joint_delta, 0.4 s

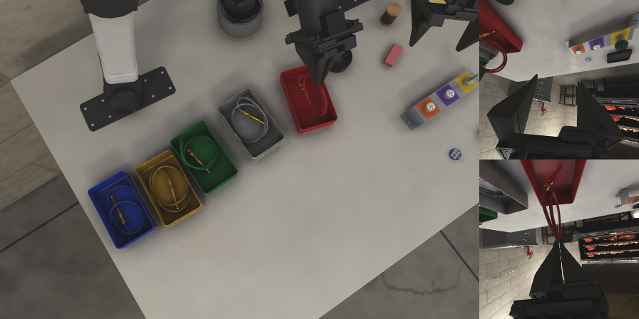R joints 77 15 91 65 141 74, 246 26 139, 78 -8 -62, 6 100 -6, 3. L joints 13 -30 121 54 78 -18, 289 224 168, 50 -33 -80, 57 82 3, 75. Camera 418 -210 720, -18 8 -98, 46 89 -1

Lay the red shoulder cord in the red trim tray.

R500501604387483508497
